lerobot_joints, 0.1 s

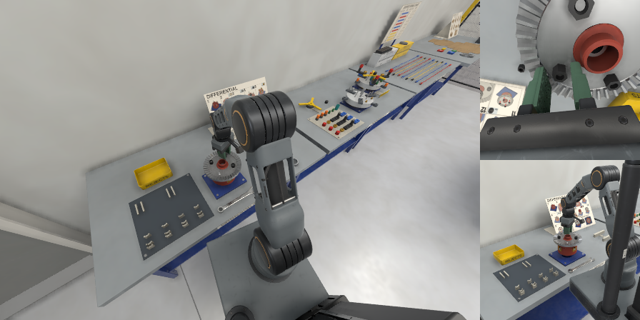R joints -1 24 105 0 50 146, 505 8 1000, 0 0 -100, -57 82 0, 28. Torso joints 541. Base. Camera 11 137 1564, 58 -25 -77, -39 -92 0
{"j1.pos": -1.1, "j2.pos": 24.4, "j3.pos": 105.4, "j4.pos": -0.2, "j5.pos": 50.1, "j6.pos": 146.3, "grip.pos": 30, "t1.pos": 541.3, "forward.pos": 0.0, "left.pos": 0.0, "turn_left.pos": 0.0}

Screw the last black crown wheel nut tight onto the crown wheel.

{"j1.pos": -1.0, "j2.pos": 23.4, "j3.pos": 104.1, "j4.pos": -0.2, "j5.pos": 52.2, "j6.pos": 145.4, "grip.pos": 30, "t1.pos": 541.3, "forward.pos": 0.0, "left.pos": 0.0, "turn_left.pos": 0.0}
